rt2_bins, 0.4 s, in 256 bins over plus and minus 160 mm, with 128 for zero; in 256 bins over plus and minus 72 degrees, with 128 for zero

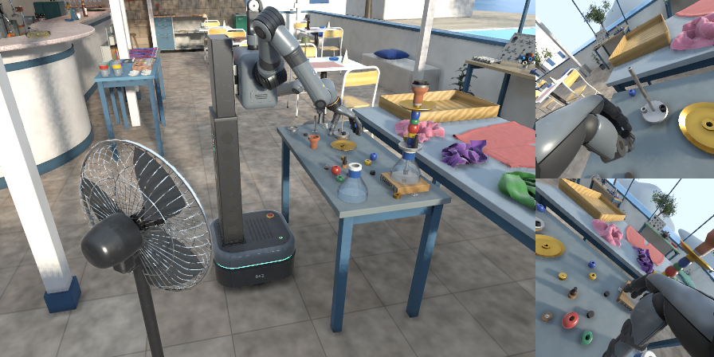R 354 -361 933, 0 0 -100, 100 0 0, 96, tips 17 -13 122, 29 106 123, 6 107 125, -18 107 121. L 451 161 874, 4 -8 -100, -85 -53 0, 10, tips 16 -35 123, 25 -62 125, 6 -61 124, -14 -43 56. Base. Camera -326 -1771 1492, 21 87 -45, 97 -24 -1

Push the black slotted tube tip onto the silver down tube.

0 128 128 128 128 128 128 0 128 128 128 128 128 128 128 128 128 128 128 128 128 128 128 128 128 128 255 128 128 128 128 128 128 128 128 128 128 128 128 128 128 144
